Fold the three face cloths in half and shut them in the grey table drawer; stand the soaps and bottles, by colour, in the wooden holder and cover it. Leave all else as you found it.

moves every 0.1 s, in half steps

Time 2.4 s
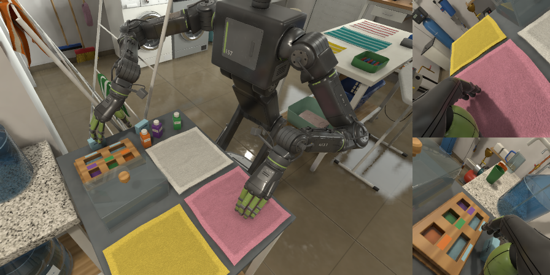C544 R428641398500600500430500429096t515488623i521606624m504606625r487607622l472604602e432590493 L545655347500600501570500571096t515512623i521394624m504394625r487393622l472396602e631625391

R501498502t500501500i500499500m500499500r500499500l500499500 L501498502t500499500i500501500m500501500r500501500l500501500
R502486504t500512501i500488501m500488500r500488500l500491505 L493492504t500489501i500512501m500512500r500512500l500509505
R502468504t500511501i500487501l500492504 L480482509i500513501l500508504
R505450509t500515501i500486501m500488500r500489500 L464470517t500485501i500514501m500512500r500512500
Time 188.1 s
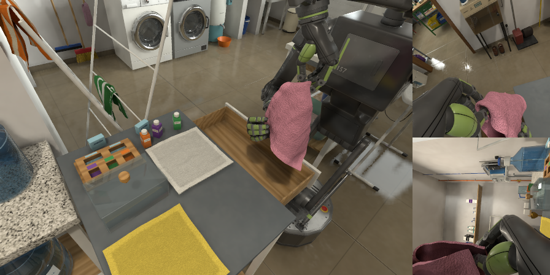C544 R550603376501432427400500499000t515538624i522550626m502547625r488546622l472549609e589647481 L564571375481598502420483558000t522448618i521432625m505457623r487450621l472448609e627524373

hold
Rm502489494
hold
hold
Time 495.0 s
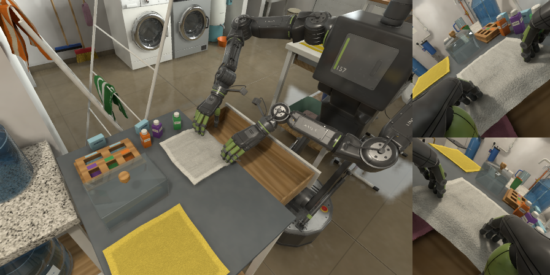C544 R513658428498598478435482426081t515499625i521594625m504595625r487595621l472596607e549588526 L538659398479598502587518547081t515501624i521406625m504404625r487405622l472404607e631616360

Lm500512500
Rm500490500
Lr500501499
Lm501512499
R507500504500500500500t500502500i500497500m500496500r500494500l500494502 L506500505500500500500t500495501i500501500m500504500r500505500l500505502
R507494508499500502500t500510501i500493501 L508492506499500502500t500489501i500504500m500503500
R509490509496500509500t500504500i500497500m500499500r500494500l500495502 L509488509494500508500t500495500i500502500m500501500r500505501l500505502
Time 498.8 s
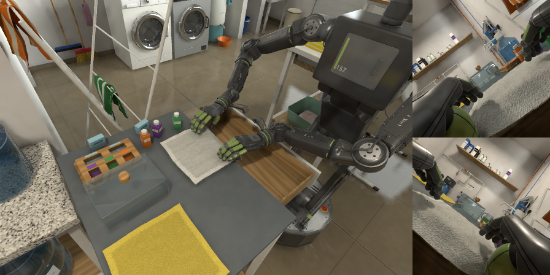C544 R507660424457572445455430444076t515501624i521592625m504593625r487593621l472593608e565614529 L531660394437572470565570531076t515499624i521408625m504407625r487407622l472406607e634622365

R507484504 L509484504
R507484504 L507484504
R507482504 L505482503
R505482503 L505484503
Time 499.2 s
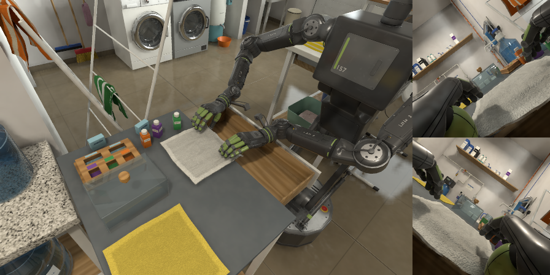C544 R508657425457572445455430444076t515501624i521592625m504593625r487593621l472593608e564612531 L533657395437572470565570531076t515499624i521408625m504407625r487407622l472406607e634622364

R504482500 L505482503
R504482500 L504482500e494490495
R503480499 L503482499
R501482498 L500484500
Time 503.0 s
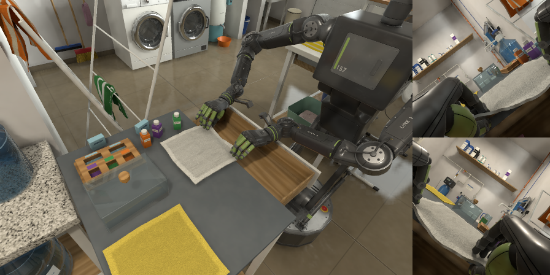C544 R512657430457572445455430444016t514521624i521551625m504553625r488553622l472590609e566609535 L538658397437572470565570531003t515466625i521449626m504447626r487450622l472446610e636624363

R504500502m500495500r500495500 L506500501t500493499i500502499m500506499
Rt501510499i499497499m500498499 Lt502482495i499509497m500504498
Rt502525494i499490496m500495497l500499500 Lt504468486i498516492m500509495
Rt504537487i498483492m500492495 Lt506458478i497523488m501511493
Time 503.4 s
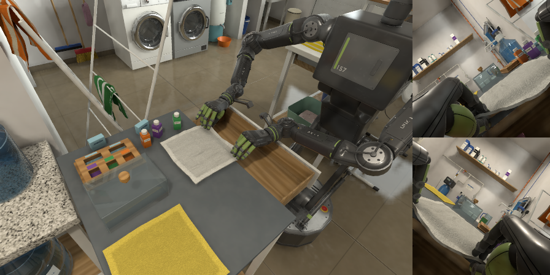C544 R512657430457572445455430444002t515529624i521545624m504547624r488547622l472590609e566609535 L538658397437572470565570531000t515464625i521450626m504451626r487453622l472451610e637624363

Rt504535485i497482490m501490495l500498501 L502498501
Rl500497501
Rt504535484
Rt504535484m503490495l501499500
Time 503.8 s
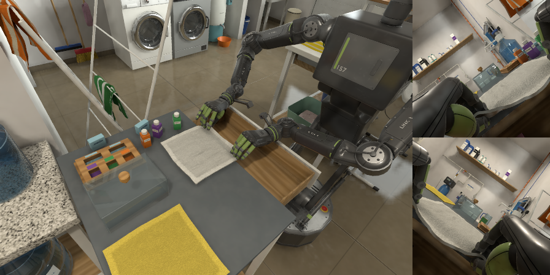C544 R512657430457572445455430444000t516532623i521547624m503546625r488547622l472586610e566609535 L538658397437572470565570531000t514462625i521449626m503452625r487453622l472451610e637624364

hold
Rt504535484
Rl500499500
hold
R503496499 L503496499
R501486498504500497500 L501486498504500497500e492490494
R502474496508498493500 L501474498509500491500e490484488
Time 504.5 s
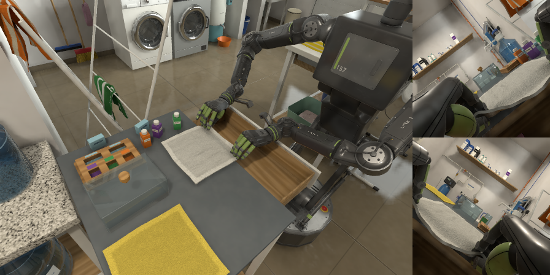C544 R512657430457573446454431443000t516534624i522548625m503545624r488547622l473586610e566608536 L538657397438573471565569531000t514462625i521449626m503452625r487453622l472451610e636623363

R500460496513498487500t503534483 L499458497512500486500e488478483
R500448496516498481500 L498448495514500480500e487472482
R502444496517500479500 L499444497517500479500e484468483
R501444498519500480500 L500442500517500479500
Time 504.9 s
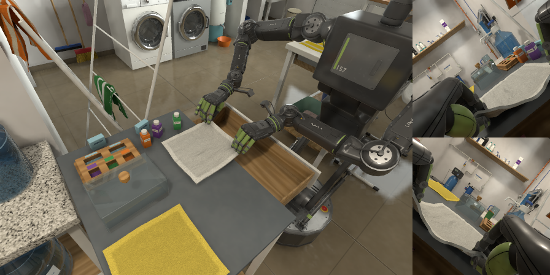C544 R512647429467583454447444436000t516534623i522548625m503544624r488547622l473586610e558594536 L538648397448583479574556538000t514462625i521449626m503452625r487453622l472451610e634617359

R501446498519500480500 L501442498515500479500
R500444500517500479500 L501440498517500479500
R502442501517500479500 L502442501516500481500
R505442503516500481500 L503442504516500481500e478464496
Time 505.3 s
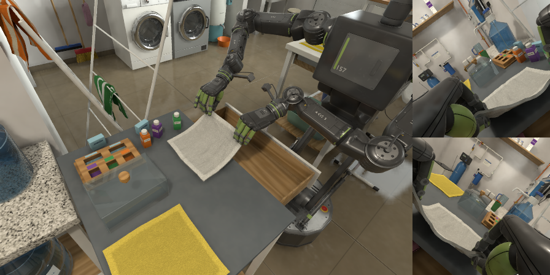C544 R512636430480592466440461430000t516534623i522547625m503544624r488547622l473586610e554583535 L538636397462592489581539543000t514462625i521449626m503452625r487453622l472451610e630611357

R507442504514500480500 L504442504516500481500e475460496
R509444504515500479500 L508444506516500481500
R511446505517498479500 L510446507516500481500
R513448506516498481500 L512448508514500480500m502509495
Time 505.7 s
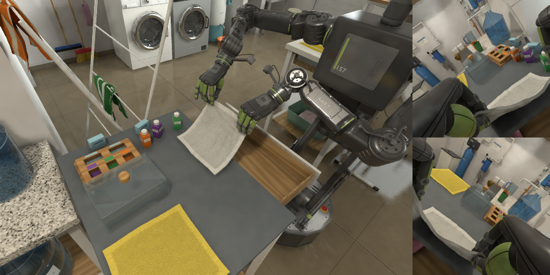C544 R513626431493597475436476427000t516534623i522547625m503544624r488547622l473586610e553578534 L539626399474596499585523547000t514462625i521449626m503452625r487453622l472451610e626604356

R516448513513500482500 L515448514513500482500
R520446519513500484500 L518446518512500486500
R524448523512500486500 L524448523512500486500e480464508
R527452527512500486500 L527452527512500486500e483452498
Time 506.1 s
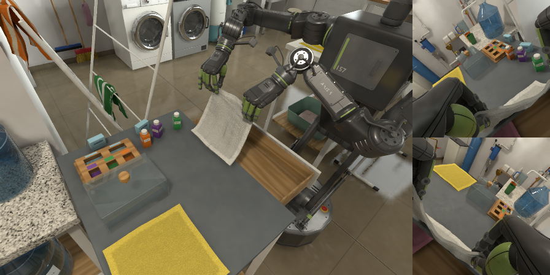C544 R517615435505599485434492425000t516534623i522547625m503544624r488547622l473586610e552576534 L542615402486599509587508548000t514462625i521450626m502452624r487453622l472451610e621597358

R529464528512500486500 L528464529512500486500e484448496
R530478529512500486500 L528478529512500486500e488456496
R530494530511500487500 L529492532511500487500e491468500
R530508533510500489500 L530508533509500491500e496480500
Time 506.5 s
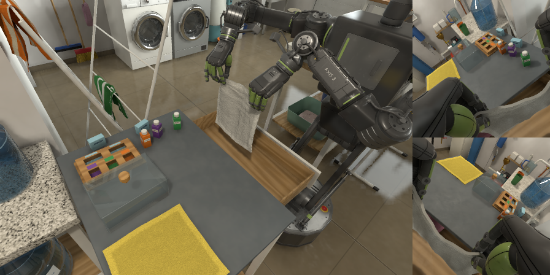C544 R524609442517598494434507425000t516534623i522547625m503544624r488547622l473586610e554574536 L549609410498598518587493548000t514462625i521450626m502452624r487453622l472451610e619588357

R531520536507500490500 L531520536509500491500e496480498
R531528536507500490500 L530528535509500491500e498476495
R530534530507500490500 L528534529507500490500e499486497
R526534524509500491500 L526534524507500490500e498502504
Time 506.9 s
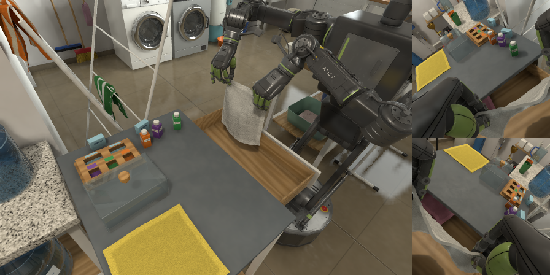C544 R530614449523597499435515426000t516534623i522547625m503544624r488547622l473586610e558572541 L555614417504597523587485548000t514462625i521450626m502452624r487453622l472451610e619584356

R523536521509500491500 L523536521509500491500
R522540518507500490500 L522542518509500491500
R521544517506500492500 L521544517506500492500
R519546516506500492500 L520546514506500492500
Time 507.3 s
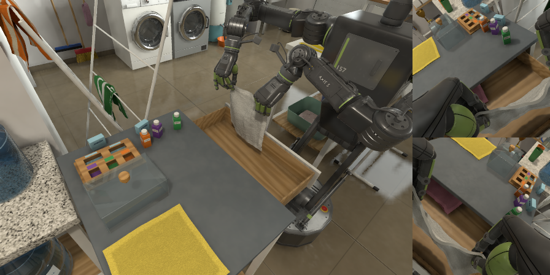C544 R535625455530595505436524427000t516534623i522547625m503544624r488547622l473586610e560573543 L560624422511595529585476547000t514462625i521450626m502452624r487453622l472451610e619589357

R515538510505500494500 L515538510505500494500
R509526504504500497500 L509528504504500496500
R506514501503500499500m502493496 L506514501
R504502500
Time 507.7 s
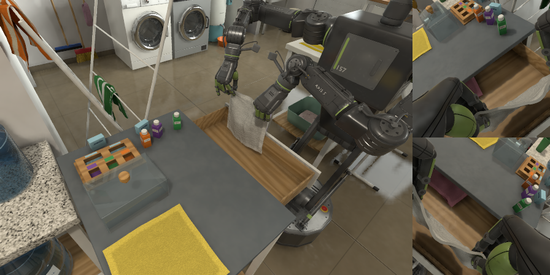C544 R537631456534594508437528427000t516534623i522547625m503544624r488547622l473586610e560573542 L562631424515593532584471546000t514462625i521450626m502452624r487453622l472451610e621594357

hold
hold
hold
L503498499
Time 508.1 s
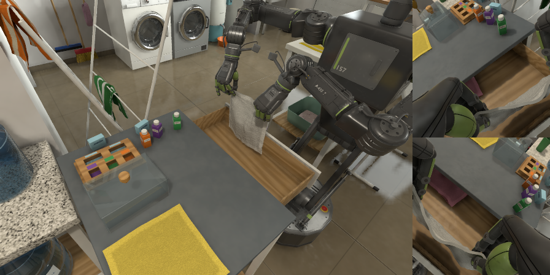C544 R537631456534594508437529428000t516534623i522547625m504544624r488547622l473586610e560573543 L562631424515594532584471546000t514462625i521450626m502452624r487453622l472451610e621594357

hold
hold
hold
hold
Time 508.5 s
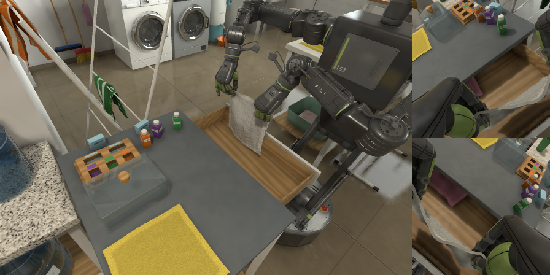C544 R537631456534594508437528428000t516534623i522547625m504544624r488547622l473586610e560573542 L562631424515594532584471546000t514462625i521450626m502452624r487453622l472451610e621594357

hold
hold
hold
hold
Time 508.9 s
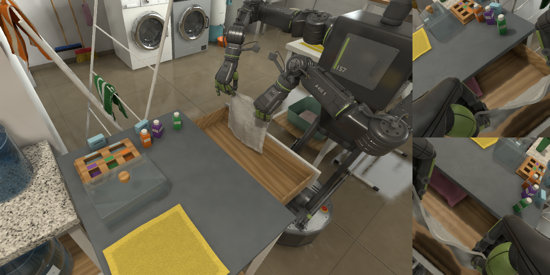C544 R537631456534594508437528428000t516534623i522547625m504544624r488547622l473586610e560573542 L562631424515594532584471546000t514462625i521450626m502452624r487453622l472451610e621594357

hold
hold
hold
hold
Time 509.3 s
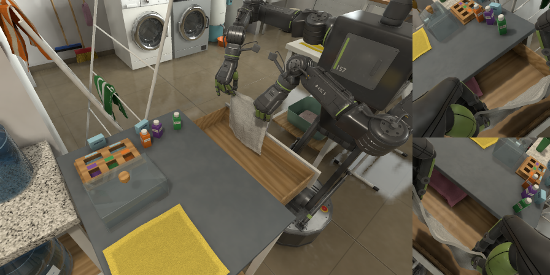C544 R537631456534594508437528428000t516534623i522547625m504544624r488547622l473586610e560573542 L562631424515594532584471546000t514462625i521450626m502452624r487453622l472451610e621594357

hold
hold
hold
hold
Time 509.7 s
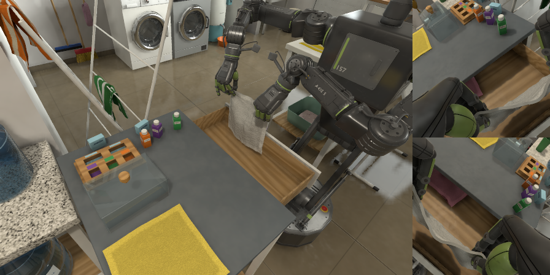C544 R537631456534594508437528428000t516534623i522547625m504544624r488547622l473586610e560573542 L562631424515594532584471546000t514462625i521450626m502452624r487453622l472451610e621594357

hold
hold
hold
R503506499 L503506499
